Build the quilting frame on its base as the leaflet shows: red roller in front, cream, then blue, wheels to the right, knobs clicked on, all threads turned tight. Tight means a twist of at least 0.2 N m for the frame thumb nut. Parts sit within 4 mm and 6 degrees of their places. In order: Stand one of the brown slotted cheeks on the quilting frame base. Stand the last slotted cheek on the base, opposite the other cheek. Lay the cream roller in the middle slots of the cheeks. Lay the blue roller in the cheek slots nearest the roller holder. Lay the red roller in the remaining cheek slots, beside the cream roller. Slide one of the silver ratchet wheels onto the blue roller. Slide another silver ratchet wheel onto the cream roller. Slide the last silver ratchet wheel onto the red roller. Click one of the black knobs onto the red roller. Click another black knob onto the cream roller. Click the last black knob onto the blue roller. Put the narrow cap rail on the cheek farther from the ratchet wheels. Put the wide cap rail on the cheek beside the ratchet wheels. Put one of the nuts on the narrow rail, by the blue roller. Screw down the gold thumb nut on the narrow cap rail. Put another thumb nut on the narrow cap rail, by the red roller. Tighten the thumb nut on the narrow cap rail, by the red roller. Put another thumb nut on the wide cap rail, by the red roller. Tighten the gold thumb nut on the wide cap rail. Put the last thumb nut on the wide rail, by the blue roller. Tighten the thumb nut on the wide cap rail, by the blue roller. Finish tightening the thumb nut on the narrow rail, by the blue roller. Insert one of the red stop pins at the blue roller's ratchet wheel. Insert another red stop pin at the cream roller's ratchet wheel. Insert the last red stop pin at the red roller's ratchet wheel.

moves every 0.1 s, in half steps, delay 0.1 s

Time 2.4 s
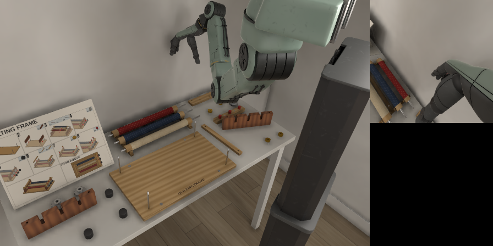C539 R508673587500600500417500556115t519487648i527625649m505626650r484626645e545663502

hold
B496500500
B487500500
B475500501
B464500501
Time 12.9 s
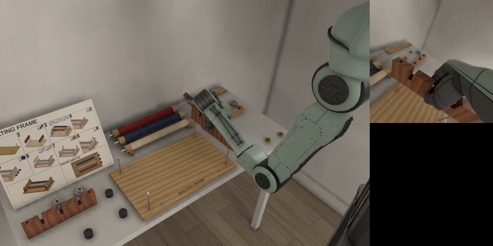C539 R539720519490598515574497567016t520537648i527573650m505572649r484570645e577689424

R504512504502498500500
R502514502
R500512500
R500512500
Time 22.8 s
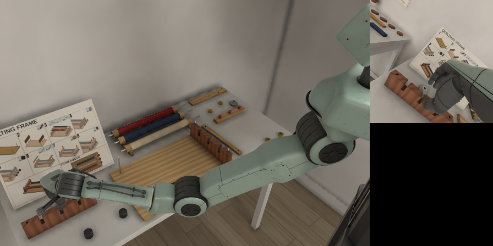C539 R397733427491599512433484573042t520525648i528587650m505586650r484587646e511692402

hold
hold
hold
hold
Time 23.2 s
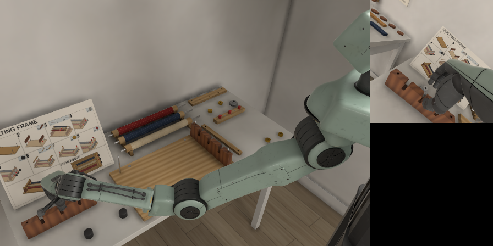C539 R397734427490599513433484573042t520525648i528587650m505586650r484587646e511696402

R500520500
R500536502
R502542502
R502542500
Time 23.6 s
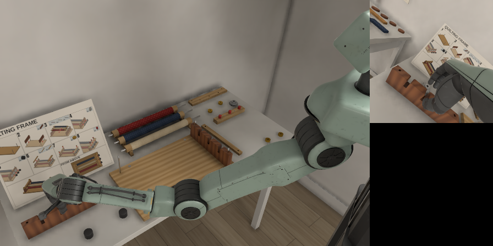C539 R397739427491599513433484573042t520525648i528587650m505586650r484587646e511696402

R502542500500500500500
R500542500
R500540500
R500536500
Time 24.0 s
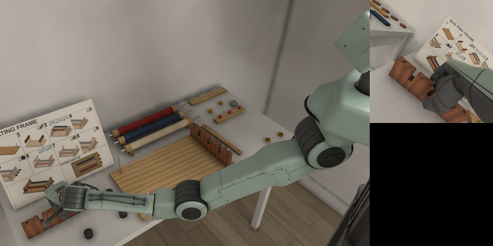C539 R397750427491599512433485573042t520525648i528587650m505586650r484587646e512697402

R502522500
hold
hold
hold
hold
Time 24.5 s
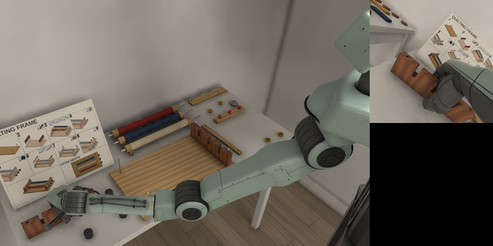C539 R397753427491599512433485573042t520525648i528587650m505586650r484587646e512697402

Rt500503500i500496500m500496500r500496500
Rt500507500i500493500m500493500r500493500
Rt500510500i500490500m500490500r500490500
Rt500511500i500489500m500489500r500489500
Rt500509500i500495500m500495500r500494500
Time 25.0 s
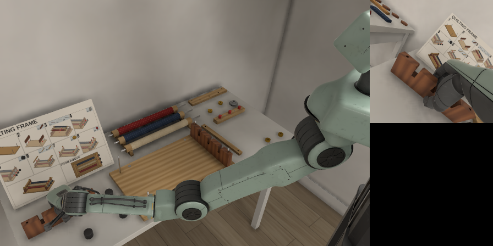C539 R397753427491599512433485573026t520533648i528579650m505578650r484579646e512697402

Rt500502500i500499500m500495500r500495500
Rt500504499i500495499m500498499r500496500
Rt501518494i499486496m501494498r500495500
Rt503531487i499479492m501491495
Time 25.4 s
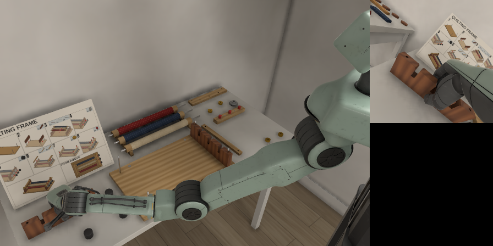C539 R397752427491599512433485573019t520536649i528575650m505574650r484572646e512697402

Rt503531487r500494498
R500488500t503530488i499480493m500490496r501493497
R500468502500496500500t503530489
R504452504500488500500m500491497r501496498
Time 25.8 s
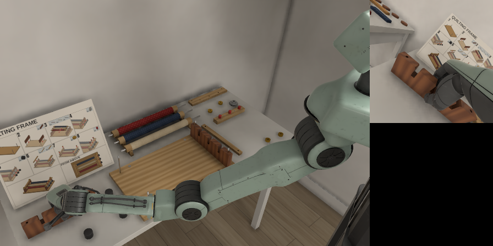C539 R397751427491599512433485573016t521538648i527574650m505572649r484570645e512697402

R516450507500478500500t502528490i500482494m500493498r500498499
R529452515500470500500t501523492i500485495m500495498r500499500
R539454521498466500500t500520493i500486495m501496498
R547456526498466498500t500518494i500488496r500499500
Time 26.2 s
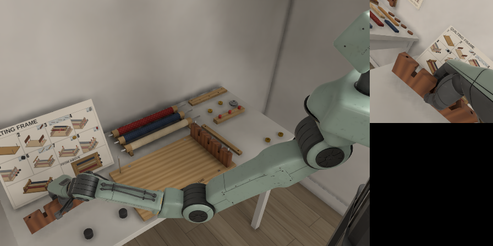C539 R402741429489599511421484559016t521537648i527574650m505571649r484570645e518704405

R553456528500464500500t500517495m501496499
R555456528500462500500t500517495i500489497
R555456528500460498500t500519494i499488496m500496499
R555456530500462498500t500520494r500498499
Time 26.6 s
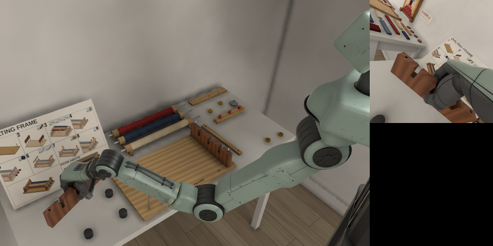C539 R413731435486599508408484535017t520536648i528573650m506572650r484570646e528713412

R555460530498462500500i499489496
R555462530498462498500t500519494
R557466532498462498500
R559470534498462498500
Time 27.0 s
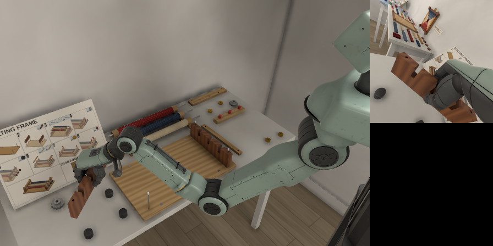C539 R425722442484599504401484507017t520537648i527573650m505572650r484570645e533716420

R561474534498462498500
R563476534498460498500
R563482534498460498500t500520493
R563484536498462498500
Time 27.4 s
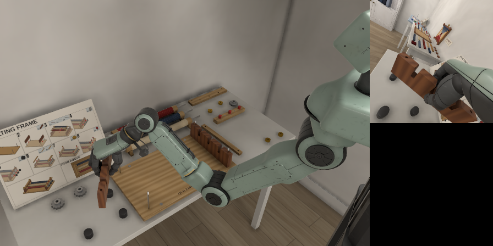C539 R439717449484599499404484478017t520537648i527573650m505572650r484570645e538717430

R565486536500462498500
R565488536500462498500
R561492534498462498500t500522493i500487496m500495498
R551500528498464498500
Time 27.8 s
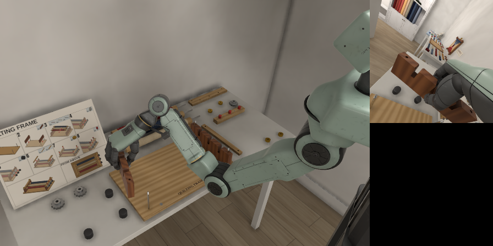C539 R453715456485599495414484451017t520537648i527573650m505572650r484570645e541716439

R533512519498470498500
R516522509498478498500
R504522504500488498500
R500516500500494498500t500520494i500488496m500496498
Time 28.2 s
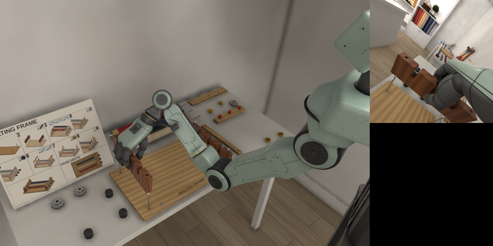C539 R459719460487599491426484434016t520537648i527573650m505572650r484570645e542714444

hold
R502500500
hold
hold
R496504500502500494500
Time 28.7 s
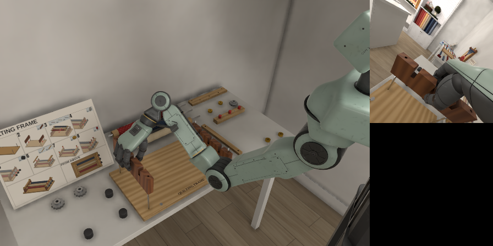C539 R459720460487599491427485434017t520537648i527573650m505572649r484570645e542714444

R494510498502500490500
R496512498502498492500
R498512498
R500512500
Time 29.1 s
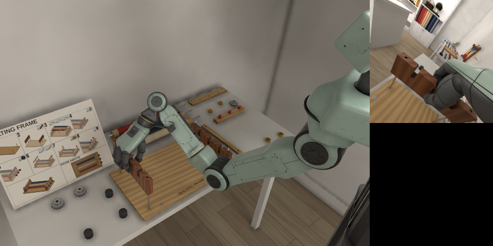C539 R459722459493599492427489433017t520537648i527573650m505572649r484570645e541713444

R502510500
R502506500
R500500500i500489497
hold
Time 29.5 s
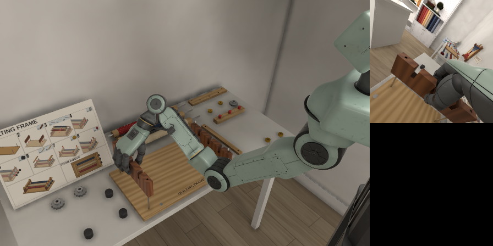C539 R459725459493599492427489433017t520537648i527573650m505572649r484570645e541714443

hold
R500522500t500519494i499489496
R500548500
R502562500t500518495m500497499
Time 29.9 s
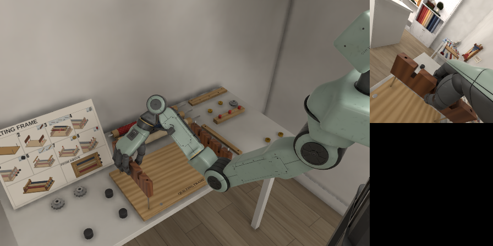C539 R459726460493599492427489433017t520537648i528573650m505572650r484570645e542714443

R500562500
R502560500t500520494m500496499
R502554500
R500544500
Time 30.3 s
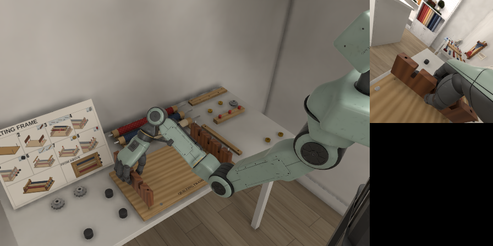C539 R459741459493599492427489433017t520537649i527573650m505572650r484570645e545718440

R500534500t500518495r500498499
R500518500t500517495i500490497m501497499
hold
Rr500499500
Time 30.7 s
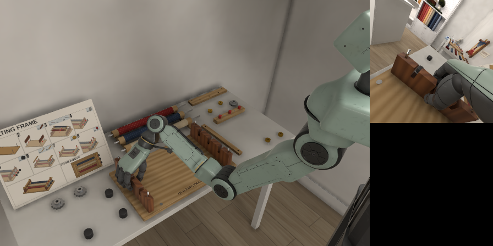C539 R459748460493599492427489433017t520537649i527573650m505572650r484570645e547719439

Rt500516495
R500504500t500512497i500493498m500498499
Rt500504499i500498499m500499500r500499500
Rt500499500i500501500m500501500r500500499
Rr500501500
Rt500499500i500501500m500501500
Rt500499500m500501500r500502500
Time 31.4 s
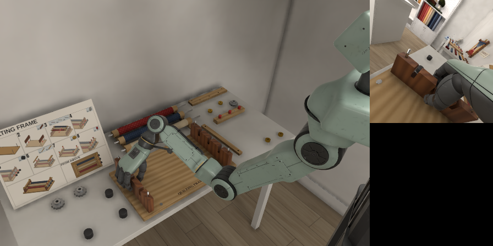C539 R459749460493599492427489433020t520535649i527575650m505573650r483571645e547719439

Rt500497500i500503500m500503500r500503500
Rt500493500i500507500m500508500r500509500
Rt500493500i500508500m500510500r500511500
Rt500496500m500507500
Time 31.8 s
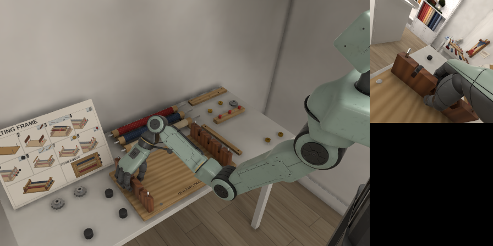C539 R459749460493599492427489433030t520530649i527580650m505579650r483577645e547719439

hold
Rt500501500
R500496500
R500480500
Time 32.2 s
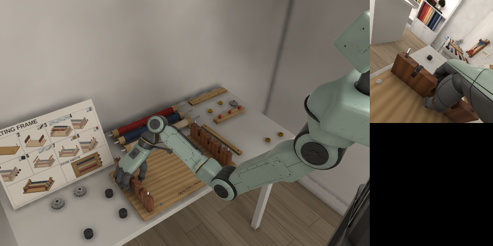C539 R459749460493599492427489433037t520528649i527584650m505583650r483584645e547719439

R500462500
R500454500
R502454500
R500456500
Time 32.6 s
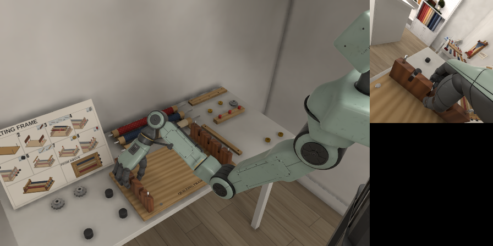C539 R459742460493599492427489433036t520529649i527584650m505583650r483584645e546718440

R500460500
R500474500
hold
hold
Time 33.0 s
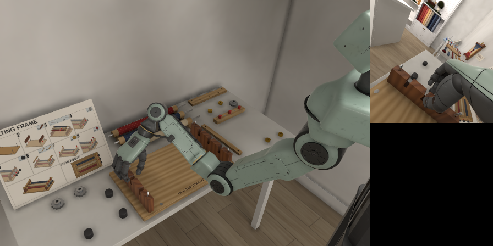C539 R459733460493599492427489433036t520529649i527584650m505583650r483584645e544716442

hold
hold
Rt500495501i500506501m500503500r500499500
Rt499483503i501519503m500513502r501485492
Rt500470501i502529501m501528501r502469472
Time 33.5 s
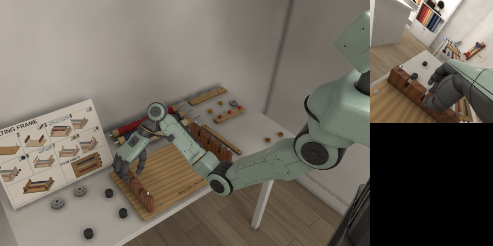C539 R459734460493599492427489433041t520526649i528587651m505585650r483583645e544716442

Rt500466498i503534498m503535500r503466447
Rt501474496m503529498r502480449
Rr501494467
Rr500501486
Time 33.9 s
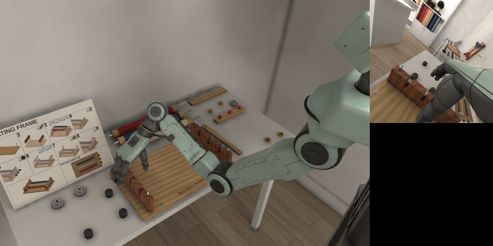C539 R459734460493599492427489433115t520489648i531624649m508624650r486547587e544716442

Ri500501500r500501493
hold
hold
R500486502498510502500t500506501i500497501m500499500
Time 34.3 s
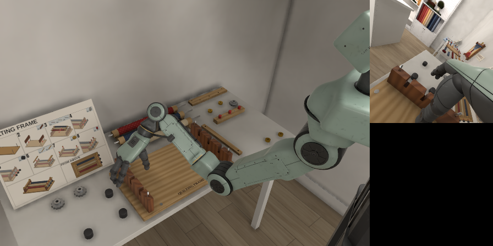C539 R459734460493599492427489433115t520487647i531625649m508625650r486548580e544716442

R502474508498520502500t500509501i500493501m500496500
R511480524498526504500t499512501i500490501m500492500
R517492541498530506500t499511501i500490500m500490500
R520502555498534506500t499511500i500490499m500489500
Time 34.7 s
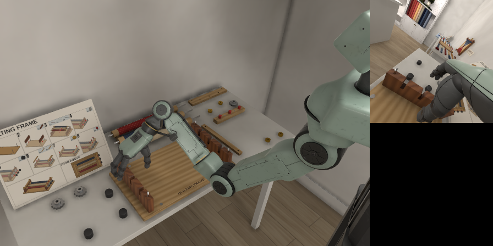C539 R460730465488599492416486448098t519499649i530615650m508618650r486548580e548719442

R520510561500536506500t500511500i500490500m500489500
R522512563500536506500t500511500i500490500m500489500
R522514561500536506500t500511500i500490500m500489500
R522512561500536506500t500511500i500489500m500489500
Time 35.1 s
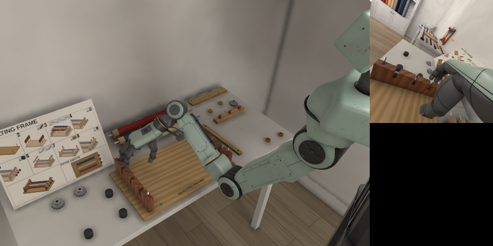C539 R465732479482598495405481473071t519512649i530602650m508604650r486548580e556723441

R522512563500536506500t500509500i500489500m500489500
R522512563500536506500t500509500i500489500m500489500
R522514561500536504500t500501500i500495500m500495500
R522514561500536506500t500502500i500496500m500495500
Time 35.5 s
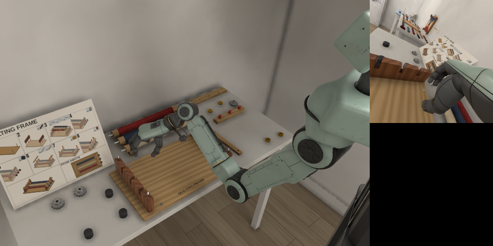C539 R469735493477597500403477500049t519523649i530589650m508591650r486548580e562725440

R522512561500536506500m500498500
R520512561502536506500t501511498i500493499m500494499r500500498
R520512561504536504500t500502500i500499500m500498500r500501500
R522514561504536504500i500501500r500500501
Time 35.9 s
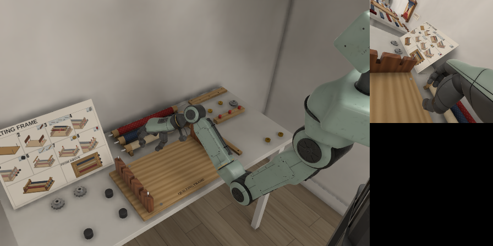C539 R473737505474596506407473524040t520527648i530585650m508588650r486548579e565727439

R520512559506536506500r500500501
R520512559506536504500
R520512561504536504500
R518512561504536506500
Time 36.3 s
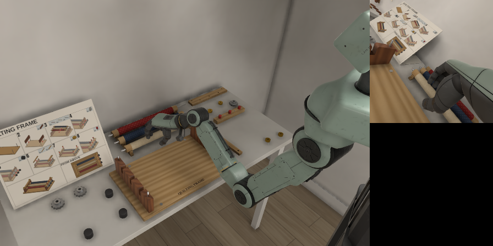C539 R478739519474595515417470547044t519524649i530588650m508588650r486548580e568728438

R520514561506536504500
R520514559506536504500
R516510555506534504500
R514510548504528504500
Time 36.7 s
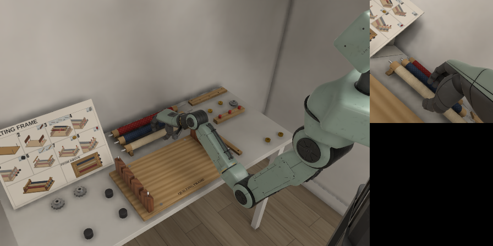C539 R482742533476594525434465567044t519524649i530588650m508588650r486548580e568729438

R511508538504522502500
R507504520
R500500504502504500500
hold
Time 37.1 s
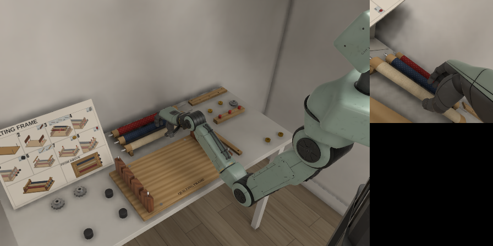C539 R484743540478593530444463574044t519524649i530588650m508588650r486548580e567728438

hold
R494522506
R490540514
R489546516
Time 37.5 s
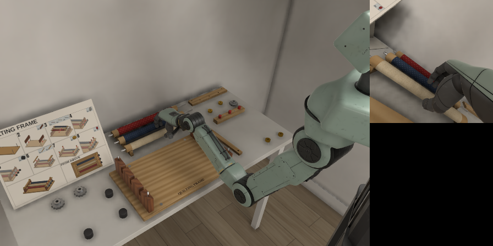C539 R484747541478593530444463574044t519524649i530588650m508588650r486548580e567728438

R488542514
R492526508
hold
hold
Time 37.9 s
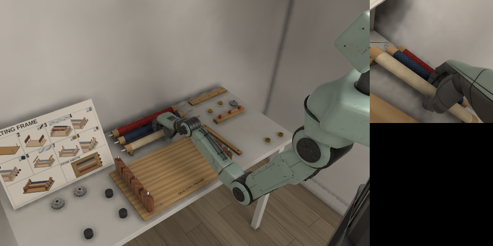C539 R482754544478593530444463574044t519524649i530588650m508588650r486548580e566727440

Rt500503500i500498500m500498500
Rt500506500i500495500m500495500
Rt500506500i500495500m500495500
Rt500506500i500495500m500495500
Rt500505500i500495500m500495500
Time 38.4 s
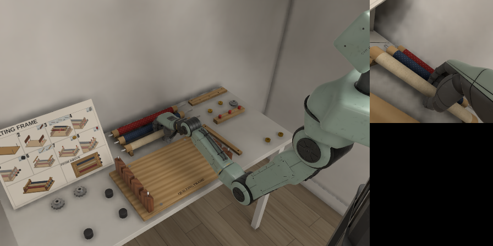C539 R482754544478593530444463574034t519530649i530583650m508583650r486548580e566727440

Rt500503499i500498499m500498499
Rt501516496i499492498m500492497r500500498
Rt503528490i498487496m499487494r500500496
R500496500t503530489i498485495m499486494
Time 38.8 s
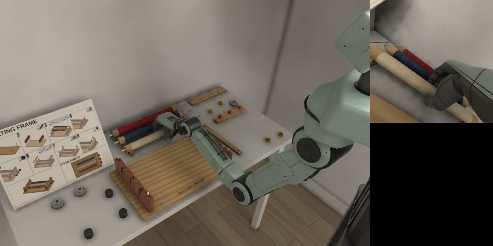C539 R482754544478593530444463574029t519533648i530581650m508581649r486548579e566727440

R500476500t503530490i499484496m499485495r500500496
R500452500t503529490r500500497
R502434496498500498500r500500497
R504424490494500494500t503527491i498487496m500487495r500501497
